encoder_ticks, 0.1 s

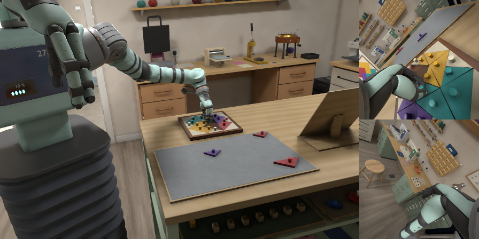R joints 122 48 -92 94 -116 87 -131, 503 -44 443, 0 0 -100, 100 0 0, 81, tips 13 -10 103, 18 89 104, 3 90 105. L joints -42 43 51 62 128 -91 -66, -5 680 31, 0 0 -100, -97 23 0, 4, tips 13 -30 104, 20 -48 105, 6 -46 105. Torso joints 367. Base. Camera 829 -135 522, -73 57 -39, 64 77 -6
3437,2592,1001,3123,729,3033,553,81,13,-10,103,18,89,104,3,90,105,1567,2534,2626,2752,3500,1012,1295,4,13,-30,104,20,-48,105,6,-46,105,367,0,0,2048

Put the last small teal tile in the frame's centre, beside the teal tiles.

3437,2592,1001,3123,729,3033,553,81,13,-10,103,18,89,104,3,90,105,1565,2531,2627,2754,3498,1016,1298,0,13,-32,104,20,-46,105,5,-45,105,367,0,0,2048
